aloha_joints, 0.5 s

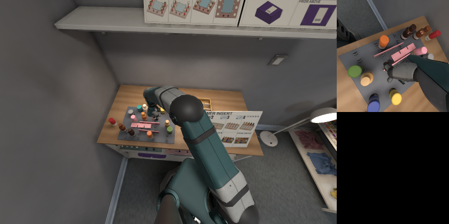R joints -68 53 78 49 -71, 298 509 131, 45 -40 -80, -60 53 -60, 0, tips 53 71 94, 20 42 117, 6 40 64. Torso joints 713. Base. Head 35 58. Camera -4 213 850, 43 30 -85, 58 -82 0
[-1.181, 0.925, 1.362, 0.849, -1.235, 0.00, 0.053, 0.071, 0.094, 0.020, 0.042, 0.117, 0.006, 0.040, 0.064, 0.713, 0.000, 0.000, 0.000, 0.615, 1.014]

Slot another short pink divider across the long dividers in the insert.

[-1.326, 0.960, 1.339, 0.841, -0.638, 0.00, 0.053, 0.071, 0.094, 0.020, 0.043, 0.117, 0.006, 0.040, 0.064, 0.713, 0.000, 0.000, 0.000, 0.615, 1.014]
